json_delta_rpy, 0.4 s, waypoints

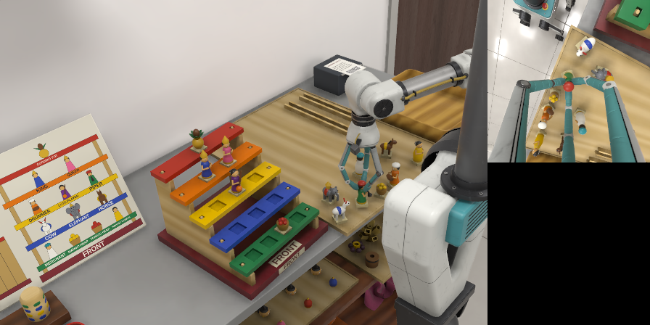R 388 -320 79, -1 0 -100, 99 -14 -1, 14, tips 0 -14 198, 11 6 199, -12 7 199. Base. Camera -304 687 1028, 62 -54 -57, -70 -71 -9

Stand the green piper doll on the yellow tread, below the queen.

{"arm": {"position": {"x": -0.4, "y": 0.1, "z": 36.6}, "grip": 0.00, "thumb": {"thumb_x": 0.0, "thumb_y": 4.8, "thumb_z": -1.6}, "index": {"index_x": -6.5, "index_y": -4.0, "index_z": -2.4}, "middle": {"middle_x": 7.0, "middle_y": -3.0, "middle_z": -2.0}}, "base": {"forward": 0.0, "left": -0.1, "turn_left": 0.0}}
